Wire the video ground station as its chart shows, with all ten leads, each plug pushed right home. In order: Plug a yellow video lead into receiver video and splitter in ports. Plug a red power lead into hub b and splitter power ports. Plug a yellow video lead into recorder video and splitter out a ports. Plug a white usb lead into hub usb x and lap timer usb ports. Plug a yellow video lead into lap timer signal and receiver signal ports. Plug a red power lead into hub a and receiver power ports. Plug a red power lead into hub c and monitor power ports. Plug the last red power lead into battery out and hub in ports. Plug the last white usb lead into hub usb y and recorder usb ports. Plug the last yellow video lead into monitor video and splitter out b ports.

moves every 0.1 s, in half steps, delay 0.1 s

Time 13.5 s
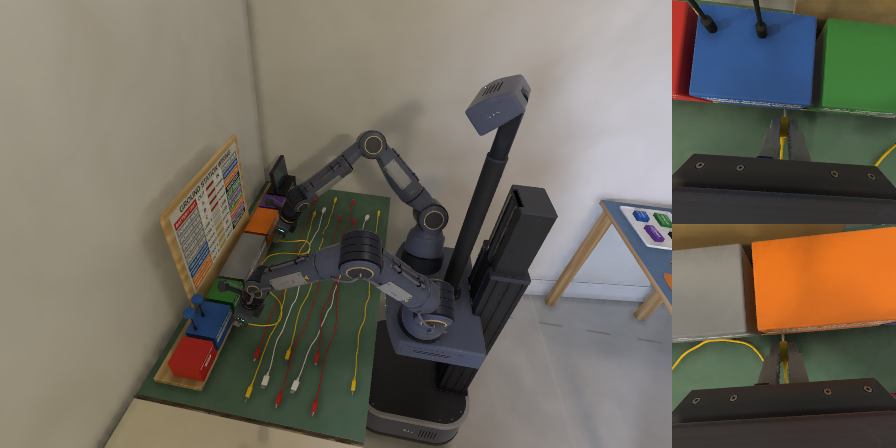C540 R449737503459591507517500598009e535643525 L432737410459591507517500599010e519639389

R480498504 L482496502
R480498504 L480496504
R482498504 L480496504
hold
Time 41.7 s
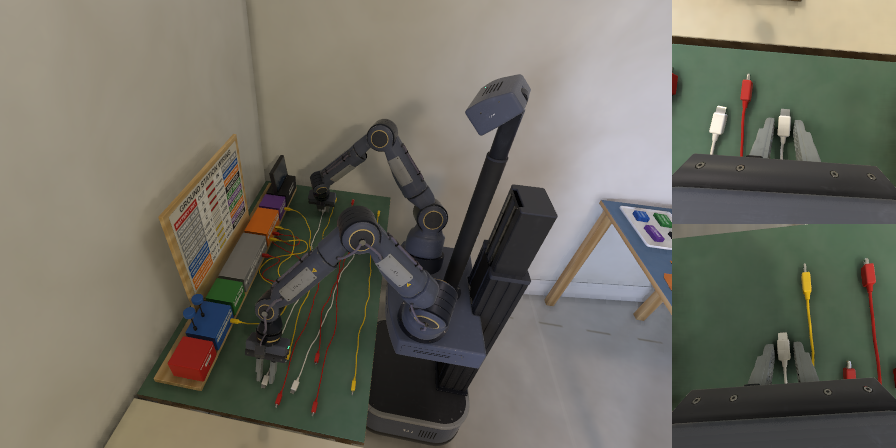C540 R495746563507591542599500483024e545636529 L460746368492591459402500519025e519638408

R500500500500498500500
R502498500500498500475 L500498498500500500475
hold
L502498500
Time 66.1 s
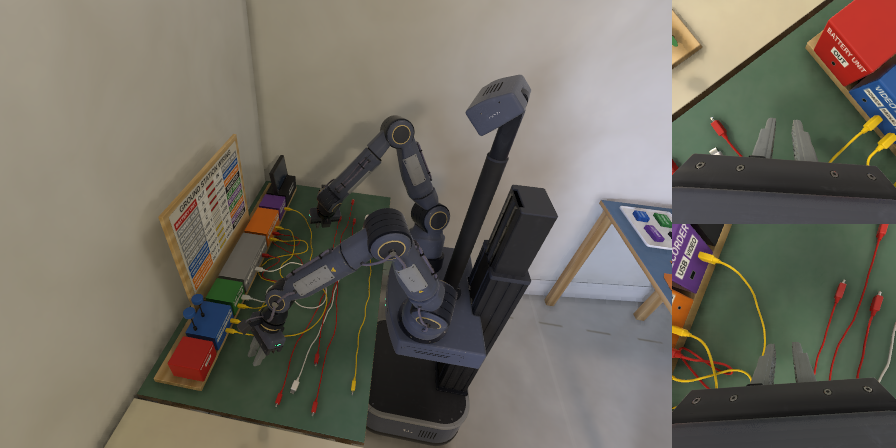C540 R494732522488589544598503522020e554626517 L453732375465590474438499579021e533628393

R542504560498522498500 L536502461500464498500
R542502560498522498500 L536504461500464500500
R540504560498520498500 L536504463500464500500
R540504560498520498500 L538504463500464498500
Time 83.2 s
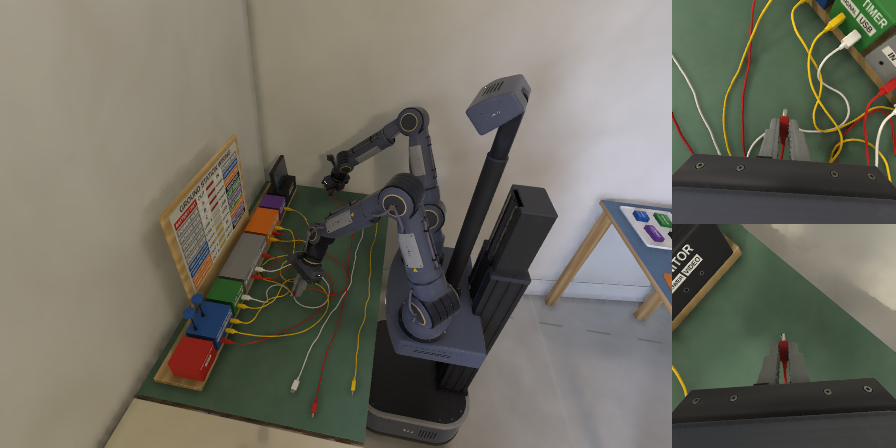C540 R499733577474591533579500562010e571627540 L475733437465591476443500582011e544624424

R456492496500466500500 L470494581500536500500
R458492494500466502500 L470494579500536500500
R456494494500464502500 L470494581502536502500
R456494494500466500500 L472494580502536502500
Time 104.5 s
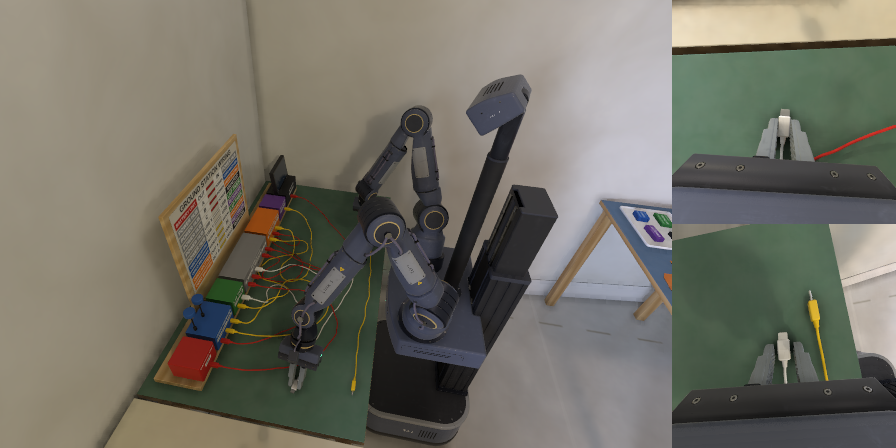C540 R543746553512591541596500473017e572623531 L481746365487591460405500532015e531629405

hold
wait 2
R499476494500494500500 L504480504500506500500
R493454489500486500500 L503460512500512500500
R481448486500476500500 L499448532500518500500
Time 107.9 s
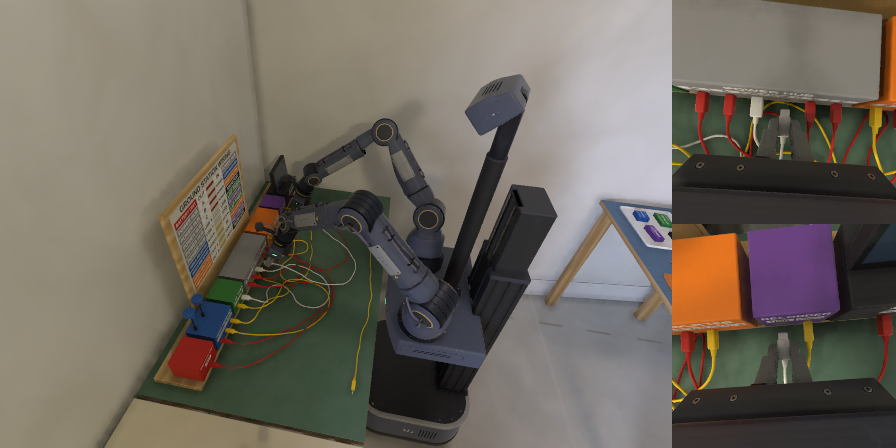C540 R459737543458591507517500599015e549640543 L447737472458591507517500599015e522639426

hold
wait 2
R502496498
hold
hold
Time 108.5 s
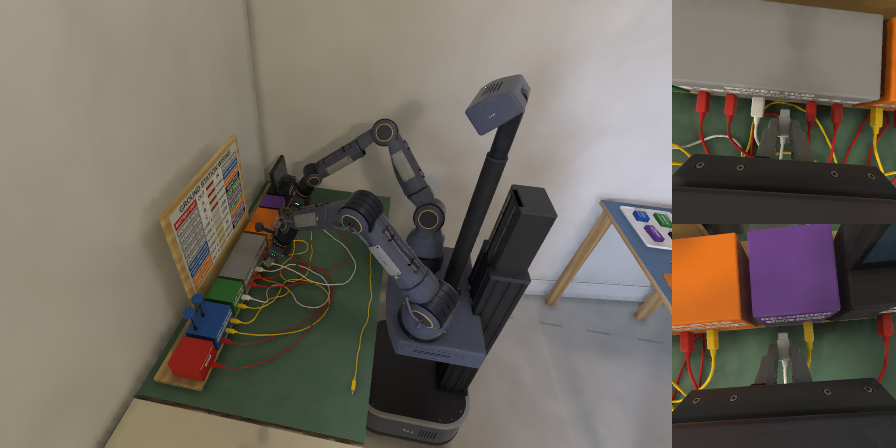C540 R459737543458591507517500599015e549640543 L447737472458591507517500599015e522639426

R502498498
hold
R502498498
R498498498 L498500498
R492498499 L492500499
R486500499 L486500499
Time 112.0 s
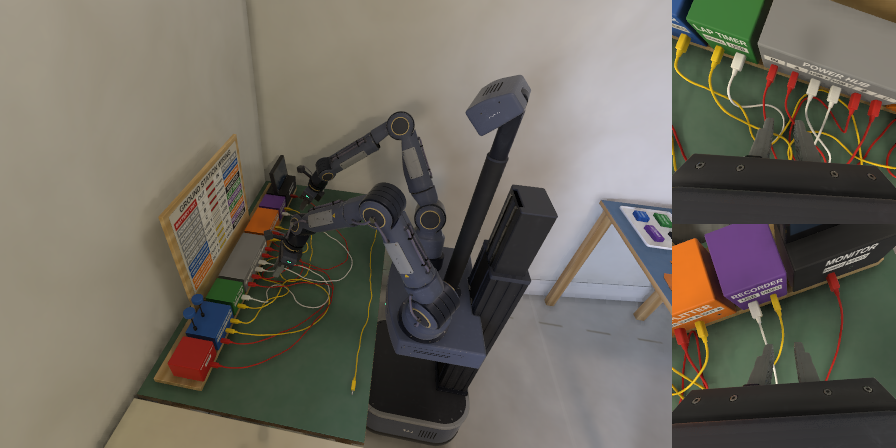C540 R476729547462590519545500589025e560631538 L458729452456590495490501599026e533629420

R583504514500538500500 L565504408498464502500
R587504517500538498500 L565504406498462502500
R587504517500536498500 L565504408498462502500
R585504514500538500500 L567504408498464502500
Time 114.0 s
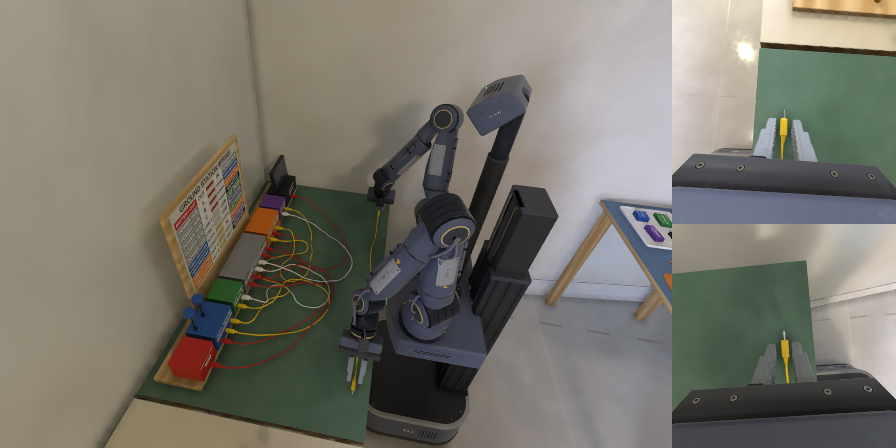C540 R556739561508591542598500482019e596621532 L522738365490586451402500520020e563617394

hold
hold
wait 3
R500500500
hold
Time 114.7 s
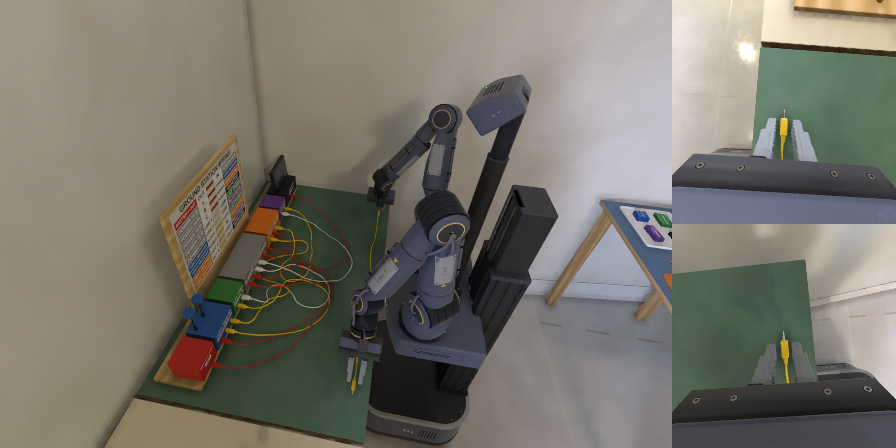C540 R556739561507591542598500482019e595621532 L522738366490586451402500520020e561617396

R500498500
R500498500
hold
R502508500500498500500 L500508498
R504526502500494500500 L499524494500502500500
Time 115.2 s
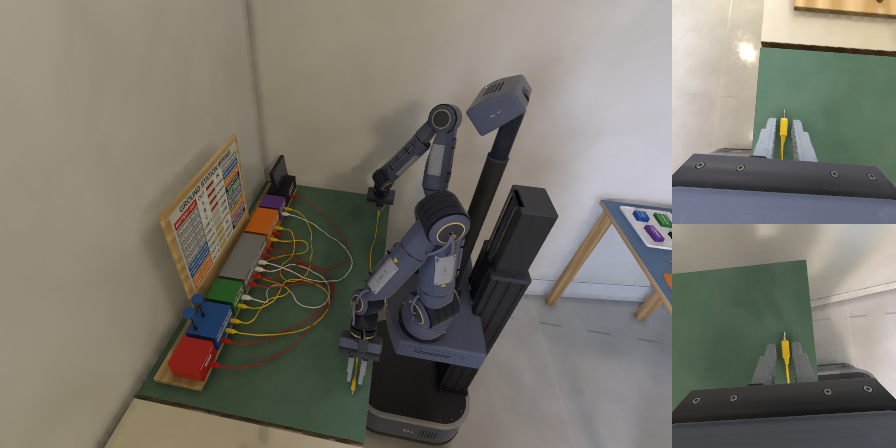C540 R556739561507591542598500482019e595621532 L521738366490586451402500520020e561617396

R504534502500494500500 L499532494
R502532500 L500532498
R502520498 L502522500
R502508500
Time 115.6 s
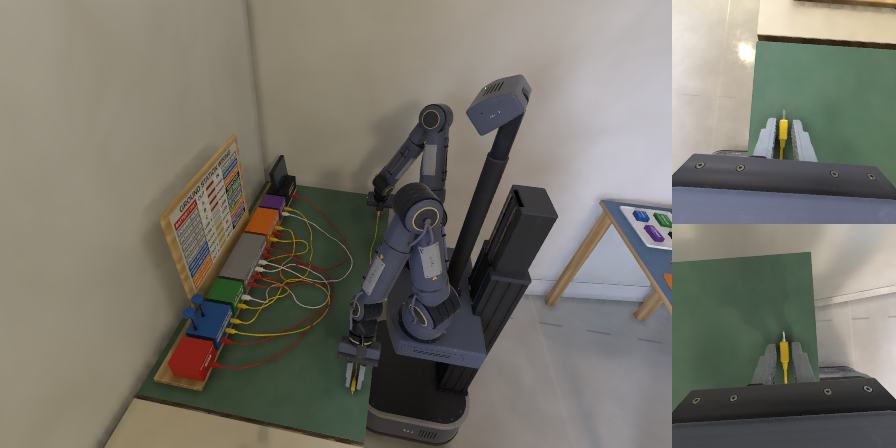C540 R556745562506591542599500486019e586621533 L521745365490586450402500521020e548620408

hold
R502498498500500500480
hold
hold
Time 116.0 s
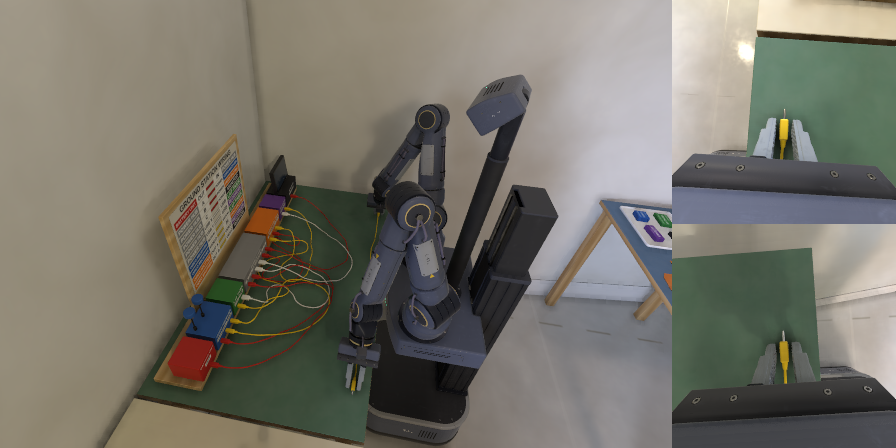C540 R556746562506591542599500486019e585622534 L521746365490586451402500521020e547621410

hold
hold
L502500498500500500480
hold
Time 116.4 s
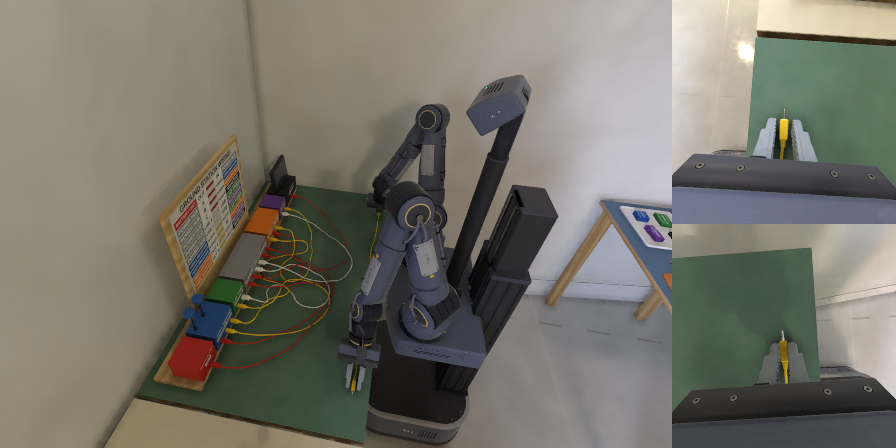C540 R556746562506591542599500486010e585622534 L521746365490586451402500521020e547621410

hold
hold
hold
hold
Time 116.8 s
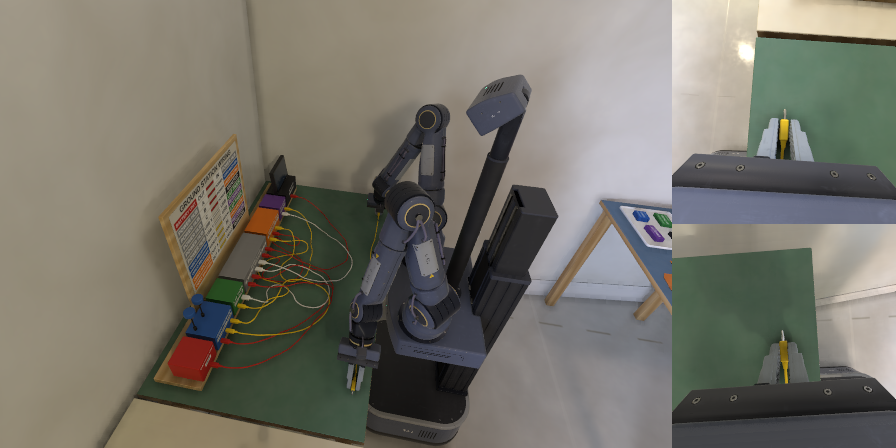C540 R556746562506591542599500486009e585622534 L521746365490586451402500521011e546621410

hold
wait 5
R503484494500496500500 L485480505500504500500
R499466492500490500500 L467458513500510500500
R491452489500484500500 L457448530500516500500
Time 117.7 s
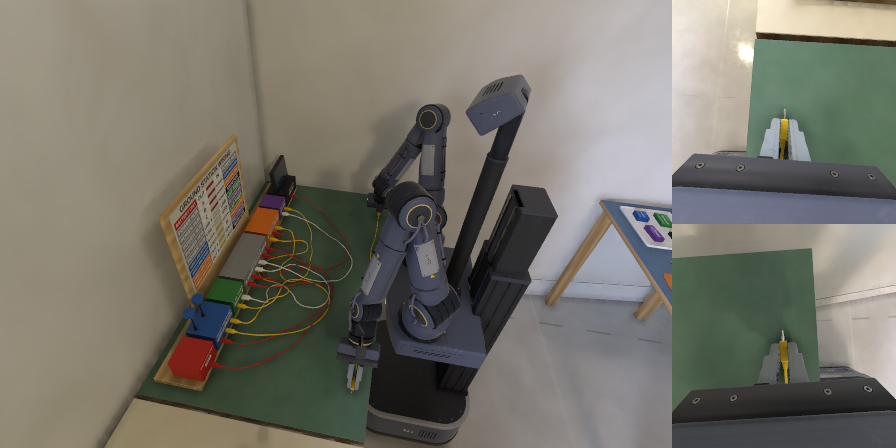C540 R556745561506591542599500487009e587621533 L520744365489586451403500522010e550620407

R479448492500480500500 L449446551500522500500
R466466503500476500500 L455464574500524500500
R450482513500472500500 L461482595500526500500
R444494517500472500500 L464494603500528500500
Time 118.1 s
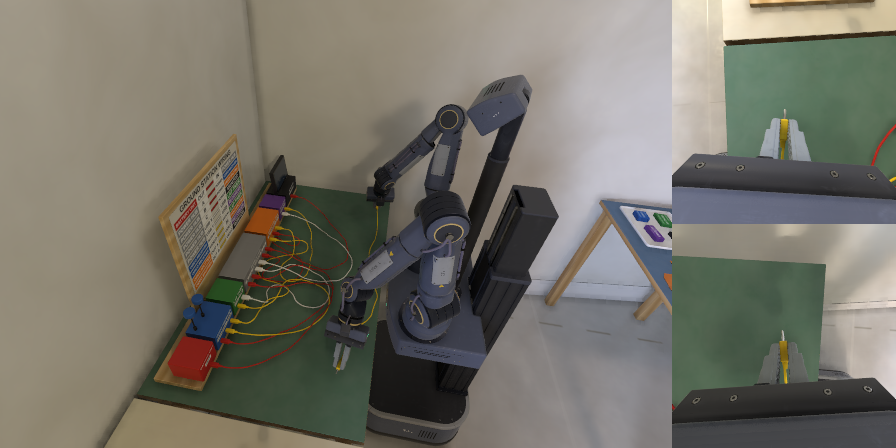C540 R552735560499591542600500502009e600621531 L510734376482586453407500537010e562617397

R444496517500472500500 L466498603500528500500
R446494517500472502500 L468498601500528500500
R446494517500472502500 L468496603502528500500
R444494517500470500500 L468496605502528500500
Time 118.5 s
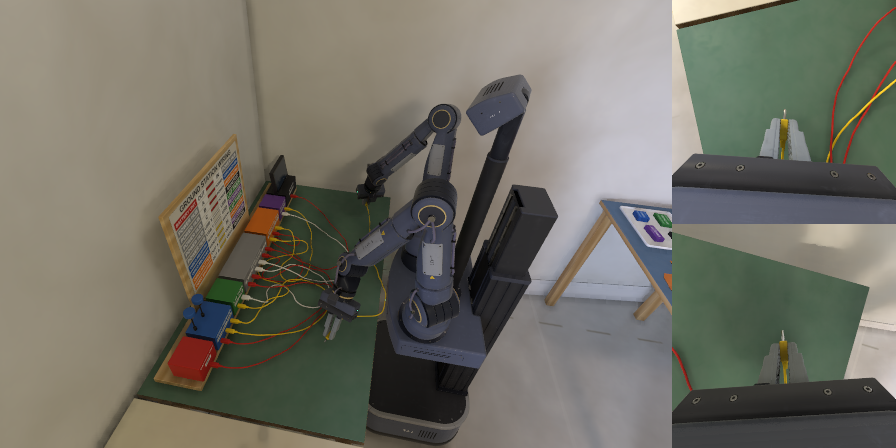C540 R539734564490591541597500523009e594621532 L502733399473586457417501555010e559617409

R442494514502470500500 L468498603502528500500
R446494515502472502500 L470498602502526500500
R446494515500472502500 L470496604502528500500
R446494515500472502500 L468496603502528500500
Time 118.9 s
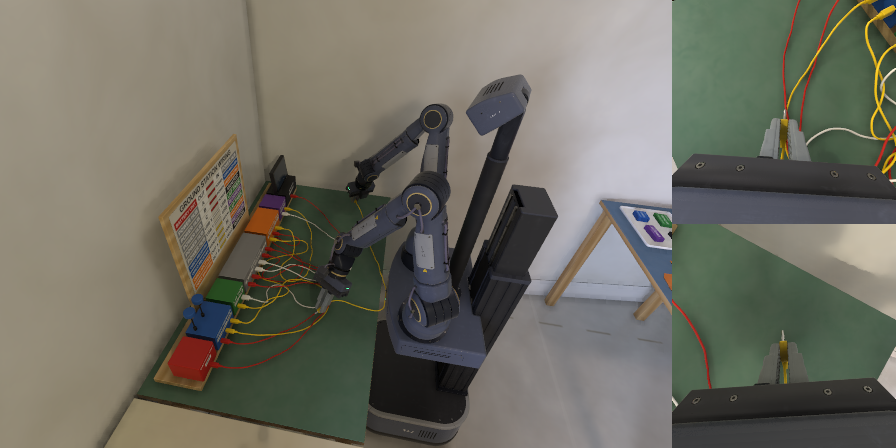C540 R526733568481591538590500544009e587621533 L495732422465586464430501571010e557619420

R446494515500472500500 L468496601502528500500
R446494515500472500500 L470496600500528500500
R444494515500472500500 L470496604500528502500
R445494513500472502500 L470496604502526502500
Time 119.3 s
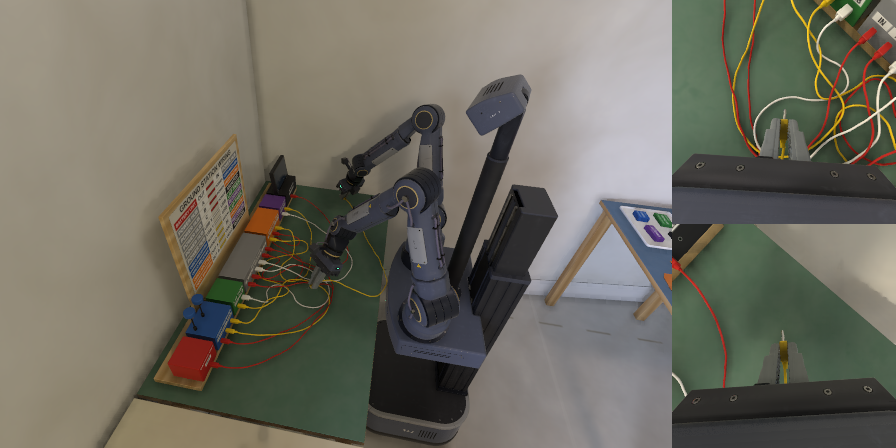C540 R514733571474591533578500562009e581623535 L488732445458586472447501585010e553622429

R446494513502472502500 L470496602502526500500
R448494513502472500500 L470496602502528500500
R446494513500472500500 L470496602502528500500
R446494513500470500500 L470496602500528500500
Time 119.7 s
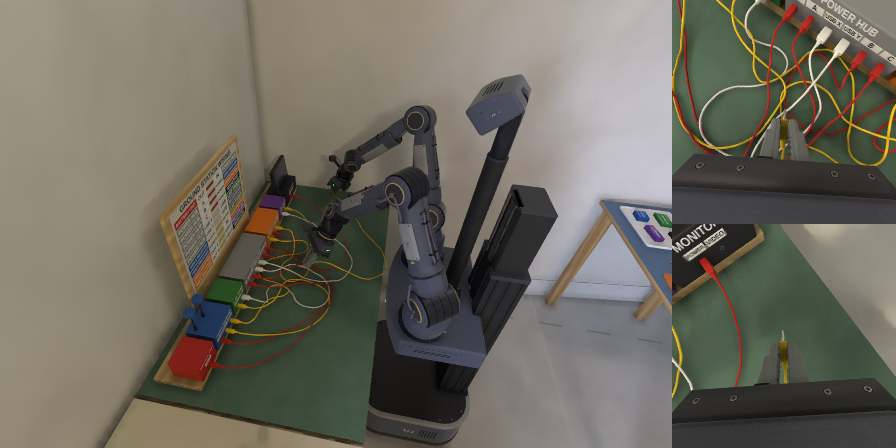C540 R502732575467591527563500578009e576626539 L481731469453586482465501594010e549627438

R446494513500470500500 L470496602500528500500
R446492513500472502500 L470496604502528500500
R446492513500472502500 L470494604502528502500
R446494513502472500500 L472494602502528502500
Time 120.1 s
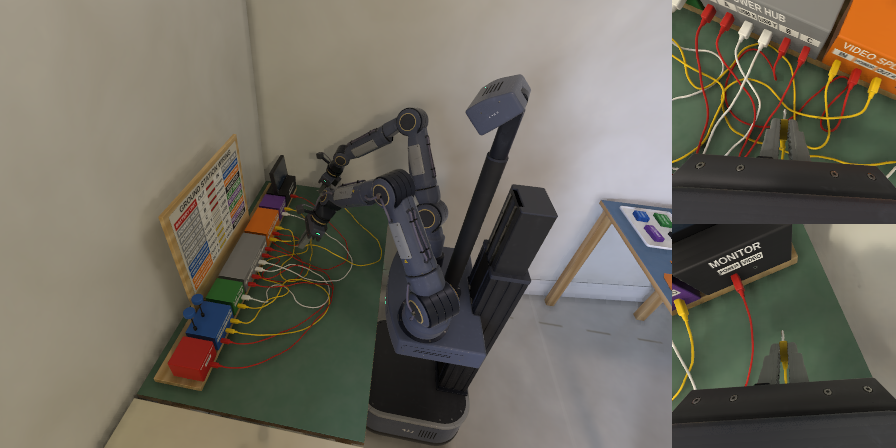C540 R489731578462591518544500590009e571631546 L474731492451587492486501599010e542635446

R448496513502472500500 L472496602502526500500
R447500511500474500500 L470496602502526500500
R447508511500478500500 L470498600502526500500
R455520508500484502500 L466514579502522500500
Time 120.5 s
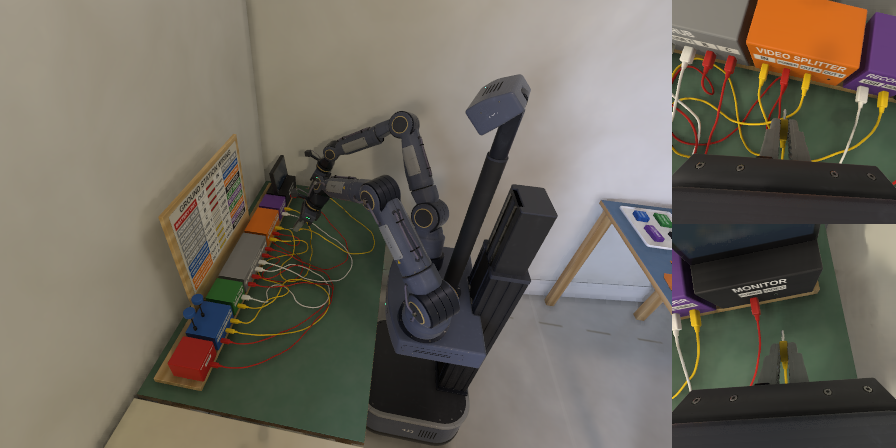C540 R477731581459591510525500597009e565638553 L467730515450587502506501600010e536646454

R465526507 L463528555502514502500
R476522504 L467530527502508502500
R484516500502500500500 L477526510
R494508499 L488514499
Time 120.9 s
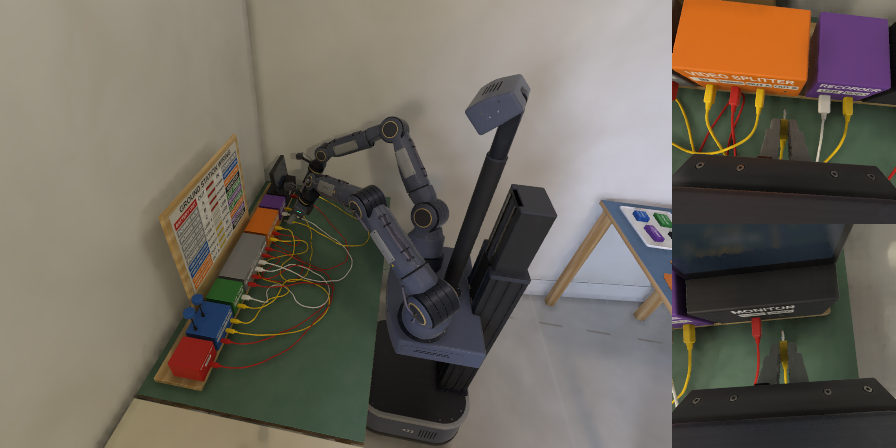C540 R469736583458591507518501598009e559645557 L460735528451587508517500598010e529659461

L498502498
hold
hold
R494496499 L494498497
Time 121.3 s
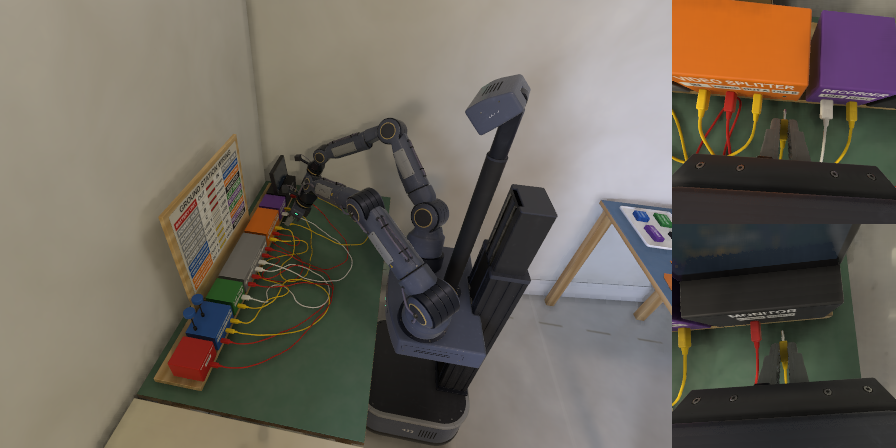C540 R468737583458591507518500598009e558646557 L458737529451587509518500598010e528661461

R488496501 L486498497
R486498503 L484498496
R486498503 L486498499
R484496500 L486498501
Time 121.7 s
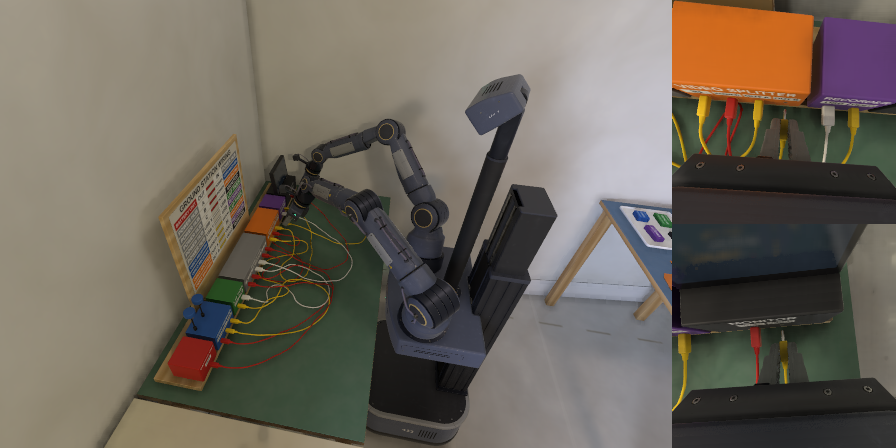C540 R466737584458591507518500598009e556647557 L455737529451587509518500598010e527663461

R482496500 L484498502
R482496502 L484498502
R480496504 L482496500
R482496502 L480498502
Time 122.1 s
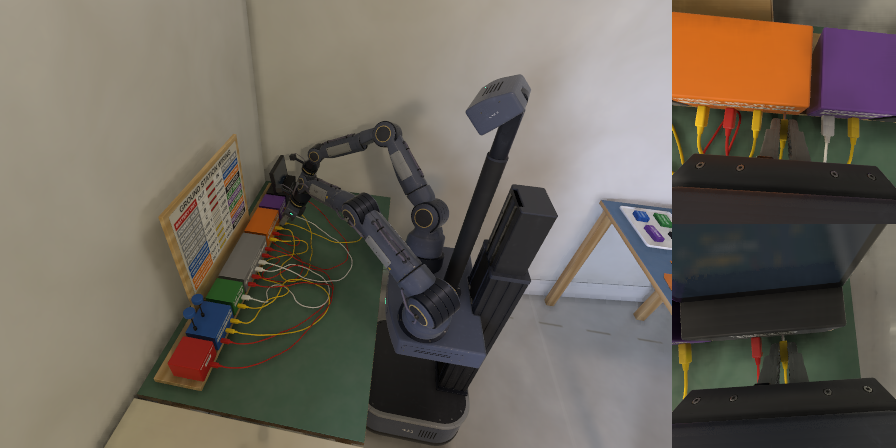C540 R462737584459591507517500598009e553649557 L452737529451587508518500598010e525667462

R480496504 L482498502
hold
L486498501
hold
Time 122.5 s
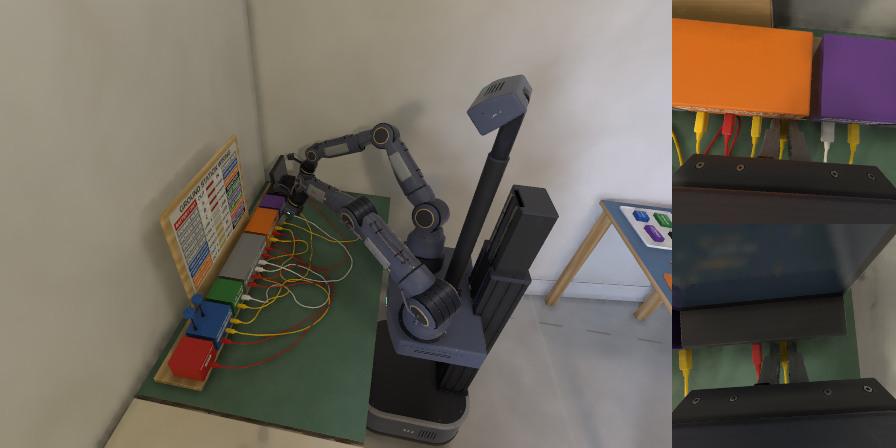C540 R461737585460591507517500598009e551651557 L450737530452587508517500598010e524670463

hold
R494496501 L494498499
R498496500 L498498498
R502496500 L500498498
R504496498502500502511 L502498498500500502511
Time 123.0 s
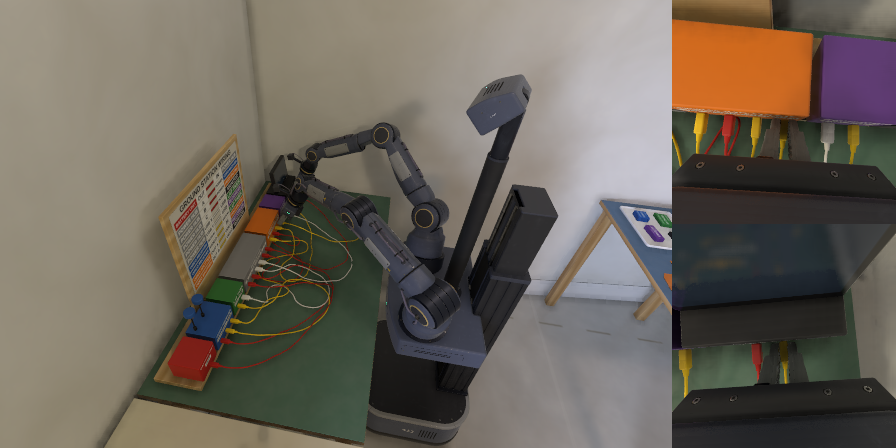C540 R461737585459591507517500598009e552650557 L450737530451587508517500598010e524669462

hold
R502496498500500502500 L502496496
hold
hold
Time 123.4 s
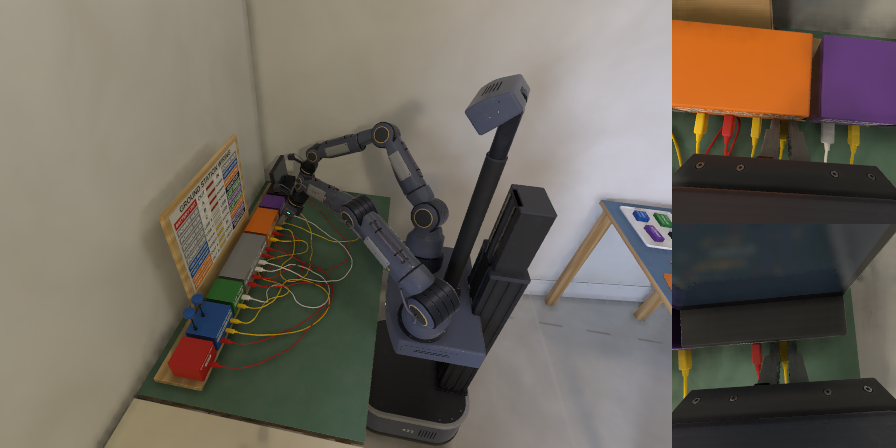C540 R461737585459591507517500599012e552650557 L450737529451587508517501598012e524668462

L502498498
R502496498 L502494498
R506486499 L509474495
R509472495 L513452485
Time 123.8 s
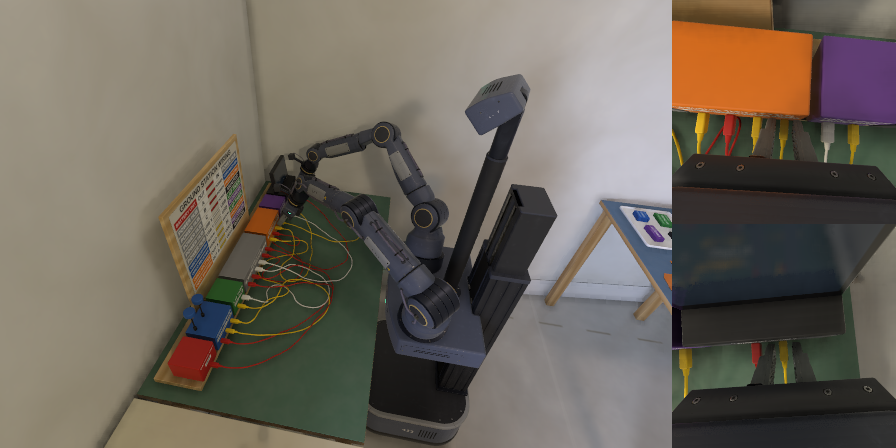C540 R461737585458591507517500599020e553650557 L450736529451587508517501598021e524668462

R513460487 L515448453
R514456479 L510458421e502418438
R512458463502500502500 L504468402
R511466447502500502539 L500478394500500500539
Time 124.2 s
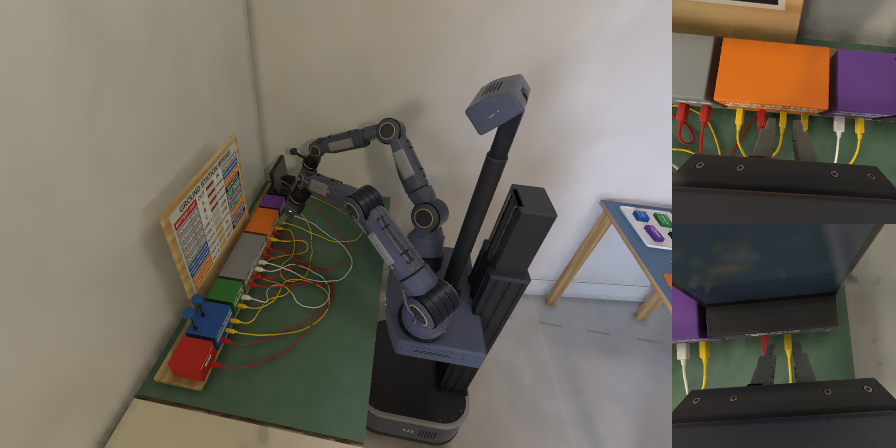C540 R464729582458590507517500598020e556645555 L453726518450586508518500598021e526654454

R510472439500500502500 L501482392
R508476436500500504500 L500482396
R508478435 L498482395
R510478435500500502500 L499480391
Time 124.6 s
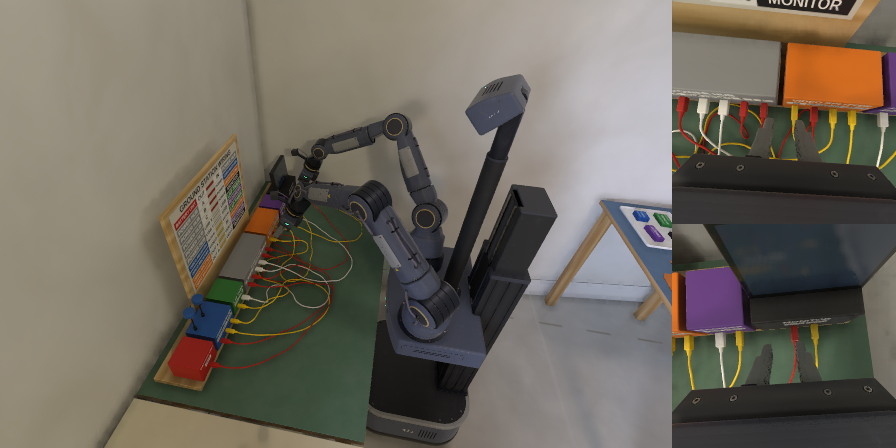C540 R465723569456589508517500598036e560637549 L452723495450586509518500598034e528639438

R510478435500500502500 L501480390
R508478436502500504500 L500482394
R508478436 L498484395
R508478435500500502500 L500482396
